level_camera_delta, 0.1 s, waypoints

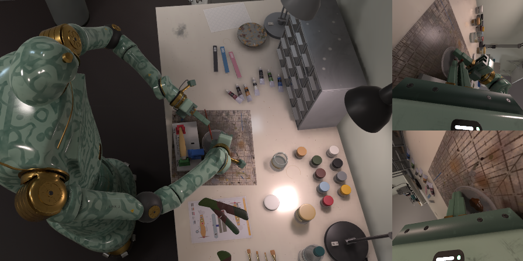R 156 1337 611, 24 67 70, -21 74 -64, 0. L 76 1287 660, 78 45 -44, 16 -82 -55, 4. Base. Camera 1354, 3 90 44, 100 -3 0

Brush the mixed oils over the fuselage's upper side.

R499508499498500501500 L525500500500500501496 B500500500
